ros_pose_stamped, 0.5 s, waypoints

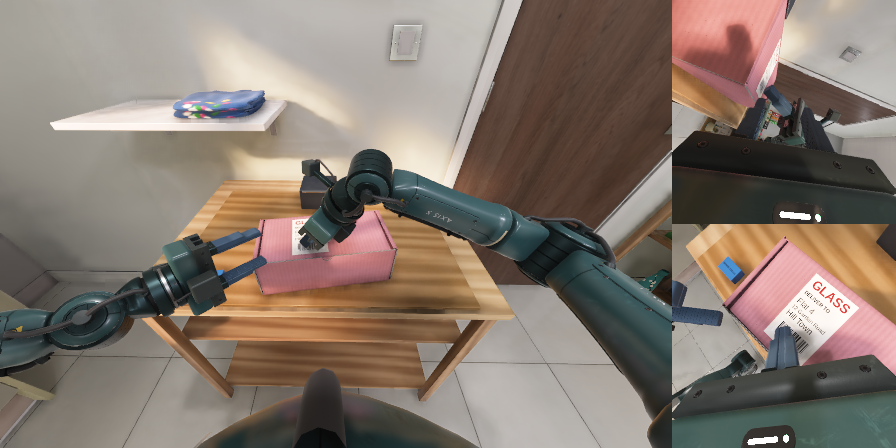R 459 39 134, 28 50 -82, 87 -50 0, 0. L 406 125 166, 67 -74 -11, 17 1 99, 50. Base. Head -3 39. Camera 115 -4 451, 78 -4 -63, -5 -100 0
right_pose: {position: {x: 0.4588, y: 0.0390, z: 0.1340}, orientation: {x: -0.825, y: -0.478, z: -0.261, w: 0.153}}
right_gripper: {position: 0.0000}
left_pose: {position: {x: 0.4064, y: 0.1255, z: 0.1664}, orientation: {x: 0.676, y: 0.313, z: 0.198, w: 0.637}}
left_gripper: {position: 0.0502}
base: {forward: 0.0000, left: 0.0000, turn_left: 0.000}
head: {pan: -0.049, tilt: 0.676}

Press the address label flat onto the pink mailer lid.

right_pose: {position: {x: 0.4401, y: -0.0113, z: 0.1974}, orientation: {x: -0.824, y: -0.478, z: -0.261, w: 0.153}}
right_gripper: {position: 0.0500}
left_pose: {position: {x: 0.4061, y: 0.1255, z: 0.1668}, orientation: {x: 0.675, y: 0.313, z: 0.199, w: 0.637}}
base: {forward: -0.0002, left: -0.0002, turn_left: 0.000}
